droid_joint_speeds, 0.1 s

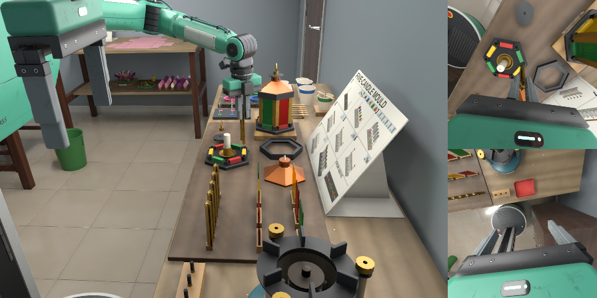R joints 124 67 -101 130 -67 97 -118, 404 -296 433, 0 0 -100, 0 -100 0, 110. L joints 70 64 -84 100 79 -80 156, 563 401 155, 1 0 -100, 87 49 1, 13. Torso joints 733. Base. Camera 594 -660 575, -8 89 -45, 100 7 -3

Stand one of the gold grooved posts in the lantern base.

[0.00, 0.00, 0.00, 0.00, 0.00, 0.00, 0.00, 0.00, -0.02, -0.03, -0.01, -0.02, -0.02, 0.02, 0.02, 1.00, 0.000, 0.000, 0.000, 0.00]
